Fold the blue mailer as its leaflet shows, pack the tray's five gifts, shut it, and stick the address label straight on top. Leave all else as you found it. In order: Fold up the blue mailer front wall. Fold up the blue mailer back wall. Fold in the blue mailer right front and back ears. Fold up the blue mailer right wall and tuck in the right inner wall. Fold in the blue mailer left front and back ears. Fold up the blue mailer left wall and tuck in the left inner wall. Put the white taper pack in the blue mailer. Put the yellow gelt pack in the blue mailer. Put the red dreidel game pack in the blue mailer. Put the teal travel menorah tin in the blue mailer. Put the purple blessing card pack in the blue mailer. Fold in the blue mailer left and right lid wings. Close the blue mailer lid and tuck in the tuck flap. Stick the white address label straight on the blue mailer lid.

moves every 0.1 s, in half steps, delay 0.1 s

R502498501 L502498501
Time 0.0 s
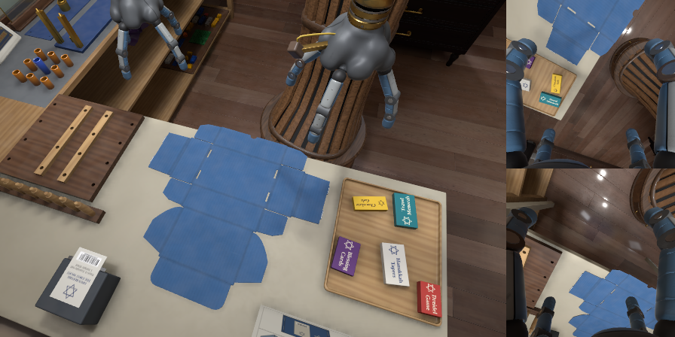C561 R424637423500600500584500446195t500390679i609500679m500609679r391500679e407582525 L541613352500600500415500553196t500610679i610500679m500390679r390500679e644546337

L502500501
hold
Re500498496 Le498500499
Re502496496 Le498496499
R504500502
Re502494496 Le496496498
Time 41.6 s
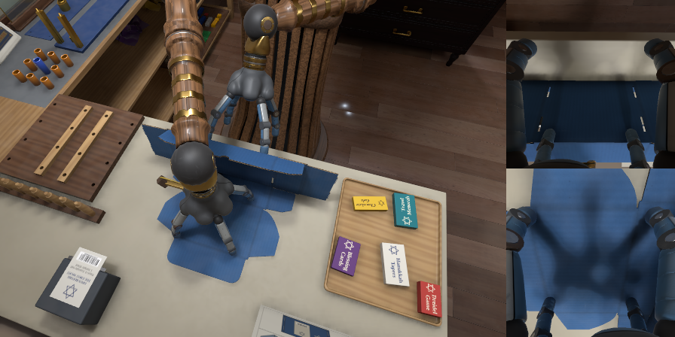C561 R469684314500600500588500547195t500390678i610500679m499610678r390500679e457585414 L491664370484582446584540535196t500610679i610500679m499389678r390499678e594598452

Rr501498501 L527526597
Rm500498501 L530524591503500499500
L532510583508500498500m501500500
L533466557516500495500m501501500
L533422527523500492500m502501500
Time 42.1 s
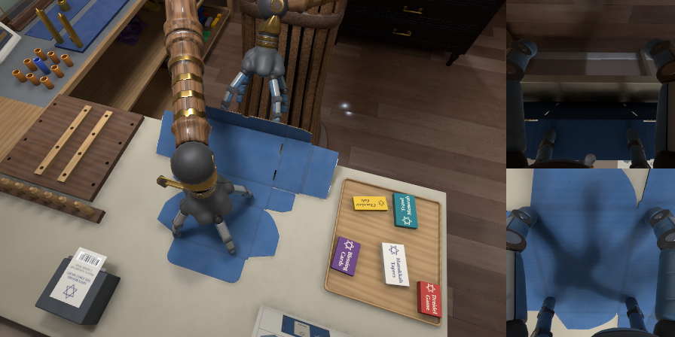C561 R469683314500600500588500547195t500390679i610500679m499610679r390500679e457585413 L500668395484584449585538537196t500610679i610500679m499389679r390500678e608593460

Rt500503500 L531404506528500490500m501501500
L530404487531498489500e480510491
Rm501498501 L527416458534498489500e451524473
L523430433535500490500
Rr500498500 L517450411535500490500
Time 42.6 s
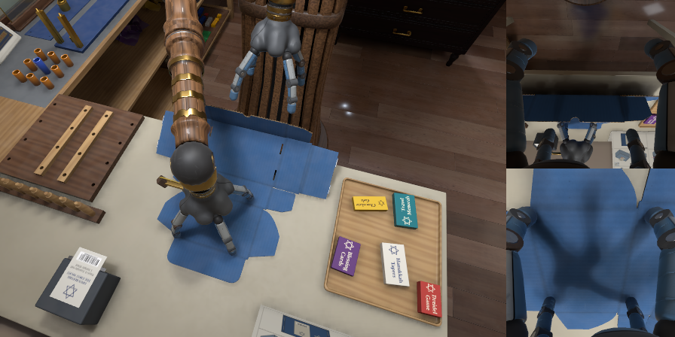C561 R469683314500600500588500547195t500390678i610500679m500610679r390500679e457585413 L509644392492596474587520545196t500610679i610500679m500390679r389500678e606594460

Ri497499501 L511474401534500489500
L508512411529500489500
L507548429522498489500
Rt500503502 L505576462514496492500
R501510510i496498501 L505592491506496494500
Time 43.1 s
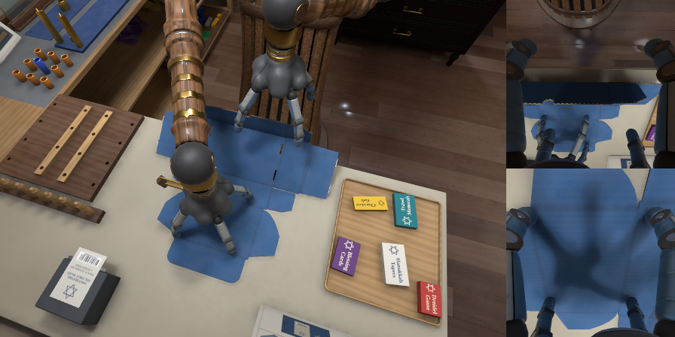C561 R469683314500600500588500547195t500390678i611500678m500610679r390500679e457585414 L512647370501600500587499548196t500610679i610500679m500390679r389500678e583601444

R501476510503498499500r501497499 L505600507500496496500
R501434510505498498500i496499501 L505598512499496497500
R500404504505500498500t500499499i500501500m500500499r500501499 L507578517499500497500
R500400504t500498499i502501500m500501499r499502500 L509556525498506499500
R497404489500500500500i503501499m500502499 L510544528498506499500
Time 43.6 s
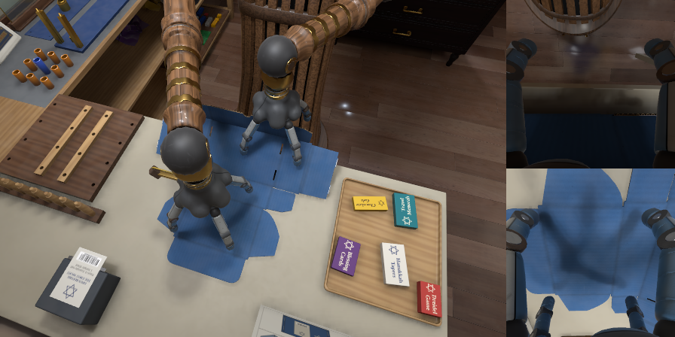C561 R469668315501600502588498547195t500392680i607499679m500608680r391498678e456587416 L514672373505600503587494550196t500610679i610500679m500390679r389500678e583601444

R492410473496500503500 L509542525
R486418454491500504500t500499500 L505538516
R483430439486500504500 L504532509497504501500
R481436430484500505500 L507518495498516499500
R480438432481500506500 L511502481499528497500
